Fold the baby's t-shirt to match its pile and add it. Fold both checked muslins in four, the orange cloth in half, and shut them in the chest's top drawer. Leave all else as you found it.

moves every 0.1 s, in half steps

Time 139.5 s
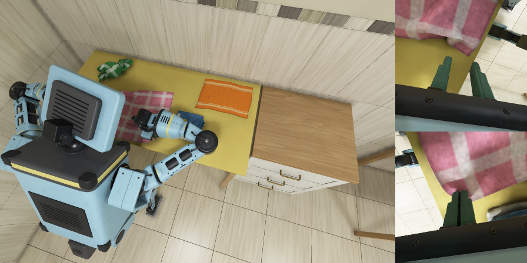C565 R437729351501600503527497596002e509677321 L355720371500600500483500401031e281680390

L500500500
hold
hold
L503516495500512500500
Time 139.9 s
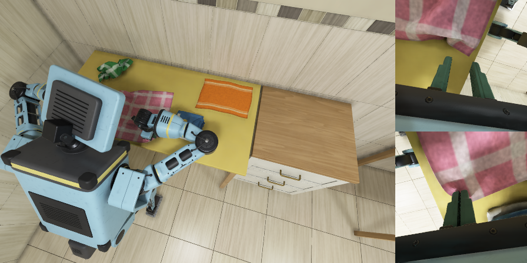C565 R437729351501600503527497596002e509677321 L355721371500600500481500402031e281680390

L504532491500524500500
L504538491500528500500
L504538493500530500500
L503540492500530500500e503520502
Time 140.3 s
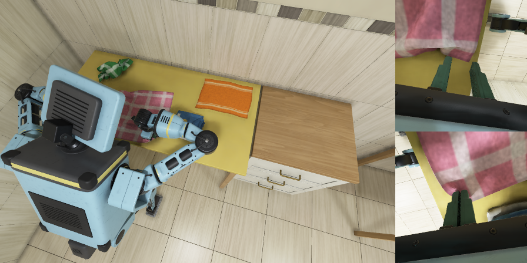C565 R437729351501600503527497596002e509677321 L356729369499600500459500409031e282685391

L503542492500528500500
L503542495501518498500
L502542497
L501532498500502500500
